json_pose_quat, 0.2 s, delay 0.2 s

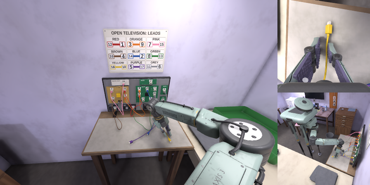R 676 -221 25, -10 -43 -90, -23 89 -40, 16. Base. Head -3 27. Camera 247 -5 560, 89 -5 -45, -5 -100 0
{"arm": {"position": [0.676, -0.221, 0.025], "rotation": [0.075, 0.103, -0.968, 0.216], "gripper": 0.016}, "base": [0.000, 0.000, 0.000], "head": [-0.054, 0.470]}

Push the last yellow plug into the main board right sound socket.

{"arm": {"position": [0.677, -0.221, 0.032], "rotation": [0.086, 0.093, -0.971, 0.200], "gripper": 0.022}}
